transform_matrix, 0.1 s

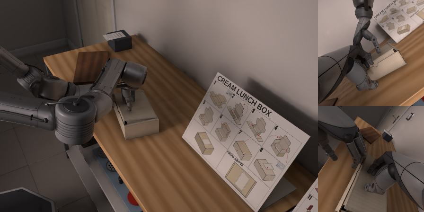R 659 -45 106, 0 0 -100, 9 100 0, 33, tips 15 26 134, 24 74 135, 6 76 135, -11 76 131. L 562 -27 95, 41 3 -91, -91 -5 -41, 51, tips 13 -17 134, 25 -85 135, 6 -84 135, -12 -85 131. Base. Camera 418 -1110 920, 26 75 -60, 94 -33 0
right matrix: -0.996 0.090 -0.002 0.659 0.090 0.996 0.002 -0.045 0.002 0.002 -1.000 0.106; gripper: 0.033; thumb: 0.015 0.026 0.134; index: 0.024 0.074 0.135; middle: 0.006 0.076 0.135; ring: -0.011 0.076 0.131
left matrix: 0.054 -0.911 0.409 0.562 -0.999 -0.048 0.026 -0.027 -0.004 -0.409 -0.912 0.095; gripper: 0.051; thumb: 0.013 -0.017 0.134; index: 0.025 -0.085 0.135; middle: 0.006 -0.084 0.135; ring: -0.012 -0.085 0.131
base: 0.000 0.000 0.000

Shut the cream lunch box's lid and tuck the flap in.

right matrix: -0.995 0.098 0.003 0.658 0.098 0.995 0.001 -0.045 -0.003 0.001 -1.000 0.094; index: 0.024 0.076 0.135
left matrix: 0.055 -0.911 0.408 0.545 -0.998 -0.048 0.028 -0.022 -0.006 -0.409 -0.913 0.099
